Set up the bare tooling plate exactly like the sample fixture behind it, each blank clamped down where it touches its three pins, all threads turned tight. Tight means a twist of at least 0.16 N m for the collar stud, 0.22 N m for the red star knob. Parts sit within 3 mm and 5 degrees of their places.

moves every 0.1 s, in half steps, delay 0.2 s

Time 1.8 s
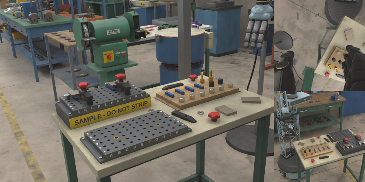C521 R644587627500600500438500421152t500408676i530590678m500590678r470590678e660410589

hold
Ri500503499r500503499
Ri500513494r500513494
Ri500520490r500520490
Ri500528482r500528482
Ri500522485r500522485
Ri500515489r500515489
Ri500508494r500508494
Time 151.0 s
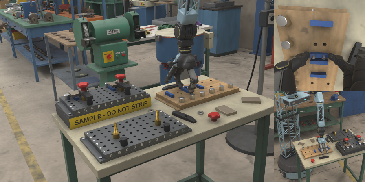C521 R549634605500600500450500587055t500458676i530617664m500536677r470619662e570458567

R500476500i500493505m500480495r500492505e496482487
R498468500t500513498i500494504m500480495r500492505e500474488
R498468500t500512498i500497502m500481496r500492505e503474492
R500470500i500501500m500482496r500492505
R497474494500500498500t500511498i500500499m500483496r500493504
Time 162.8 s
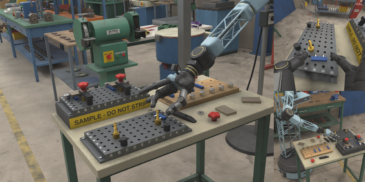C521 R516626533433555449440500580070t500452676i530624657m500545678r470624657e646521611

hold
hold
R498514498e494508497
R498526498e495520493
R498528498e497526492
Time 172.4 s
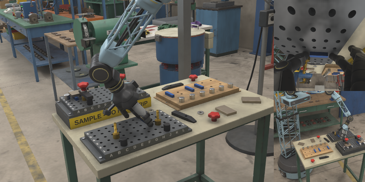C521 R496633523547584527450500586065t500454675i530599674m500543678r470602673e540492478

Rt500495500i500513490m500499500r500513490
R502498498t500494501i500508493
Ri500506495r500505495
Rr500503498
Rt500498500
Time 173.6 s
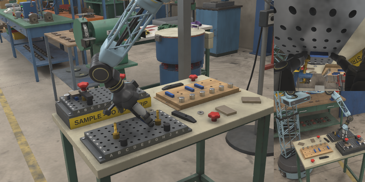C521 R496633523547584527450500586071t500452676i530625657m500546678r470625657e540492478

hold
R502488500
R502472502t500503500m500498500
R503448506500498500500t500505500m500495500
R508430513496494501500t500508500m500492500
R521416529492488501500t500510500m500489500
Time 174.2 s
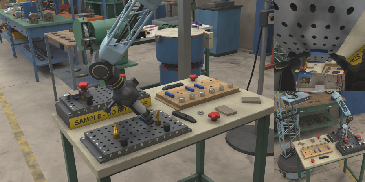C521 R497630523547584527450500586068t500454676i530625657m500545678r470625657e540489478

R535408545486482500500t500512500m500488500
R552416567480474501500t500512500m500488500
R568430585475466503500t500512500m500488500
R576442598475460503500t500503499i500499501m500497499
R576448598475458503500t500507498i500495504m500490497r500496503
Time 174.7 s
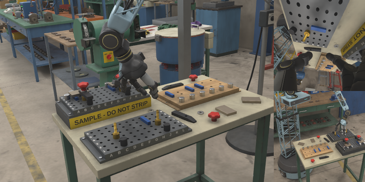C521 R505609535541588524436509576038t500468676i530625657m500530678r470625657e542462482

R576470596475458503500t500502500i500501500m500499500r500500499
R576496596477458505500t500501500i500501499m500499500r500501499
R575518594479460505500t500506499i500498502m500493499r500498502
R571526590481462506500t500501500i500501499m500500501r500501499
R566530585481462506500t500502500i500501500m500498500r500500501
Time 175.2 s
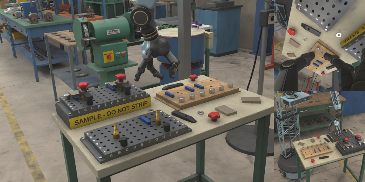C521 R525601560529594518412519543027t500474675i530624657m500524677r470624657e551438508

R562530581483464508500t500507498i500496503m500491497r500496503e538496610
R563530579485464508500t500499501i500501499m500501501r500502499e541502606
R563530579487464508500e547506607
R564532581487464508500e549510603
R564534581487464510500e550516599
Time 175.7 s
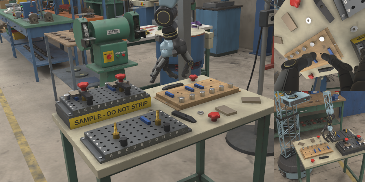C521 R541609581519598511402518507016t500478675i530622659m500517676r470623658e560436537

R564536583489462511500i500501499e556520600
R564538583489462511500m500501500e563526605
R566540581491462511500e571530606
R564540583490462513500e578532603
R556540568493466511500e575534590
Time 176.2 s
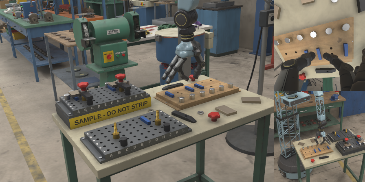C521 R557619602508600504404509472023t500475676i530624657m500522678r470624658e574441564

R542534552495474509500e567532575
R524524531497484506500e548522550
R512512516e525512525
R503504504500498502500e509506509
Re504500502
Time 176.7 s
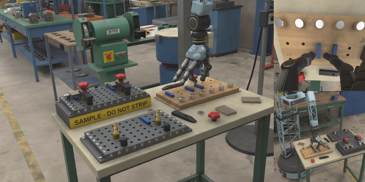C521 R568627615500600500413500450024t500475676i530624657m500522678r470624658e590449584

hold
hold
R500514498
R500530498
R502534498
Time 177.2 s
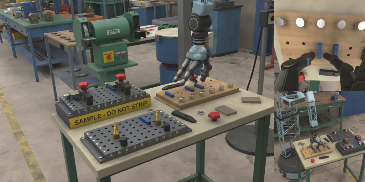C521 R568628616500600500413500450024t500475676i530624657m500522678r470624658e592450586

R502526500
R502514500
R500506500
hold
hold
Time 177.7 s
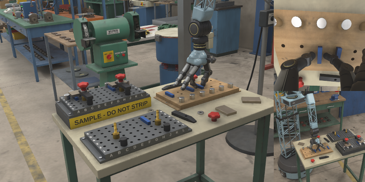C521 R568634616500600500413500450024t500476676i530624657m500522678r470624658e591455587

Rt500503500m500497500
Rt500505500m500495500
hold
Rt500505500m500495500
Rt500505500m500496500
Rt500502499i500499501m500497499r500501499
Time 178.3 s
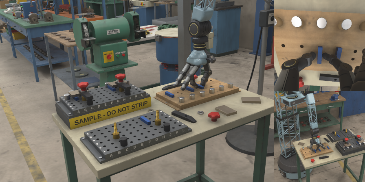C521 R568634616500600500413500450018t500478676i530624657m500519678r470624658e591455587

Rt500505498i500496504m500492497r500498501
Rt500508496i500493506m500486494r500494505
Rt500510496i500493506m500485493r500492507
Rt500510496i500492506m500485493r500493505
R500492500i500492506m500485494r500494504
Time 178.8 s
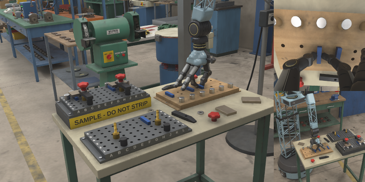C521 R568634616500600500413500450010t500481675i530622660m500515677r470619662e591455587

R500480500i500492506r500495503
R500468500i500492505r500492505
R500466500i500492505r500492505
R491464491i500492505r500492505
R473460472i500492505
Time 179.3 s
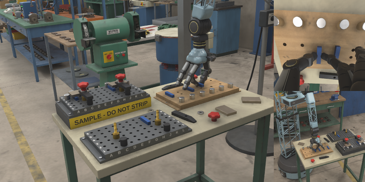C521 R568631616500600500413500450009t500482675i530610668m500514677r470609669e591452586

R453460446i500492504
R431462423
R419470409
R411476404i500497501r500499500
R412482402
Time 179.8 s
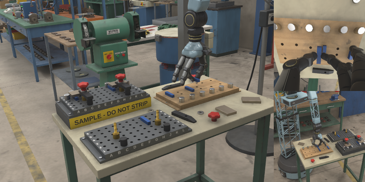C521 R561622608500600500413500450009t500482675i530599675m500514677r470601674e586443577

R412484400
R412486400r500497501e435492407
R410486400
R410488400r500496501
R412490402
